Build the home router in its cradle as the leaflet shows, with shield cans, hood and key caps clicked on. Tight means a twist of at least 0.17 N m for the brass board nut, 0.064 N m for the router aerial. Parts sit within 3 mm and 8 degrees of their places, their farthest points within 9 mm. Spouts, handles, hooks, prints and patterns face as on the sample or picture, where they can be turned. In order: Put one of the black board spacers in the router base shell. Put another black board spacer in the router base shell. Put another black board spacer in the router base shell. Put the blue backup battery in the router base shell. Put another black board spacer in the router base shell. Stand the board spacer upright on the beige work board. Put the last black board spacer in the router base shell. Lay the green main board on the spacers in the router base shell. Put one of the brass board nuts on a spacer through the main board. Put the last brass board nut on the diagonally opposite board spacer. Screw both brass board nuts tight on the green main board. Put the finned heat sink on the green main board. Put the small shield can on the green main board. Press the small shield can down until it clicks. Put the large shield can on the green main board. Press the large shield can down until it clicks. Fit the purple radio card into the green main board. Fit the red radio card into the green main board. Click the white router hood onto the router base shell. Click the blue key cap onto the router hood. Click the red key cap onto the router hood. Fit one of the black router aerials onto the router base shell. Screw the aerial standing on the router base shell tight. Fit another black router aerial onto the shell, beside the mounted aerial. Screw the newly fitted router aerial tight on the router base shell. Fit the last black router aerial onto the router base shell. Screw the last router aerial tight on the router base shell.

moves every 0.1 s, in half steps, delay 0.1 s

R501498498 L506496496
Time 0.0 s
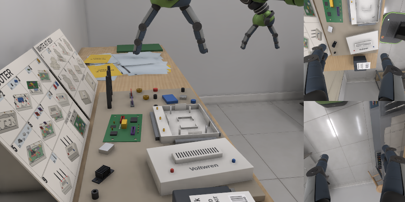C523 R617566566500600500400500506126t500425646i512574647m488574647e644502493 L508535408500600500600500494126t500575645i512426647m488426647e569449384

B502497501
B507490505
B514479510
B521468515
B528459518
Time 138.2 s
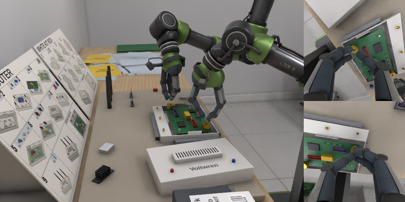C523 R513591473499600502464498593001t500491643i512509645m488510645e586559513 L537591437501600499410502544008t500513645i512488646m488488646e631561408

R503528499498508499500 L501530498503508499500
R500520500500548500500 L502522501500550500500
R499510502502596501500 L504510502500596500500
R500508500502632501500 L504508502500632500500
R500508500500648500500i500502501 L502506501502646501500m500498502
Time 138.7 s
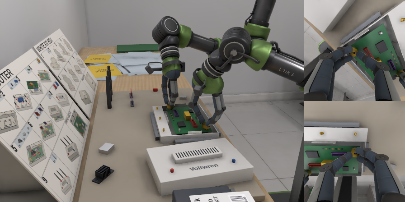C523 R513594473500600502486498599007t500487645i512510646m488512646e590560514 L537594437502600499423502563008t500513645i512488646m488490645e631561409

R500506500500650500500i500503501m500501501 L504506502502652501500m500497503
R500504500497634501500i500504501 L504504502502636501500
R501494498499552502500i500504502m500502502 L502494501502554501500
R503484499499458502500i500504502 L498486499501458498500m500496503
R504484500499386502500i500504502 L498484499501384498500i500501500m500495503
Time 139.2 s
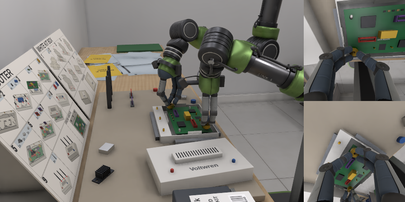C523 R513594474503600501572497569008t500487645i512511646m488512646e600562517 L537594437500600498506502600007t500513645i512487646m488490646e619562411

R504488500497358501500i500501500 L500490500500358500500m500498501
R505504498497350501500i500499499m500499499 L502506501499352502500m500501499
R504516497497366501500i500498499 L500518500499368502500
R501518498498448499500 L500518500501450503500
R498510499498544499500 L502510501501544503500
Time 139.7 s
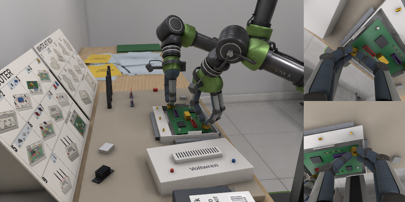C523 R513594473499600502479498598009t500487645i512513646m488512647e589560514 L537595437503600499418503558009t500513645i512488646m488487647e631561409

R497508501500616500500 L504504502501616503500
R499506502500644500500 L504504502500644500500m500501499
R500506500500652500500 L504504502502652501500
R500502500499636502500i500504503 L504502502502638501500
R501492498499554502500 L502492501503556499500
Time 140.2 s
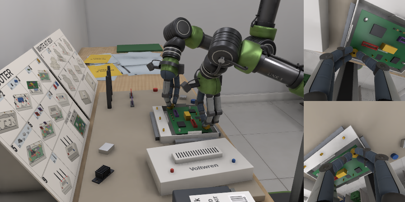C523 R513595474502600502558497582007t500486645i512509645m488513647e600561517 L537595437500600498486502599009t500513645i512488646m488487646e620562411

R504484497497458501500i500505503 L500482500501460498500m500502500
R504484497497388501500i500505503 L500482500501386498500
R503488499497360501500i500502500 L502488501500360500500m500501500
R503504499497352501500i500499499 L503506499500352500500
R503516499497366501500 L500518500501368503500
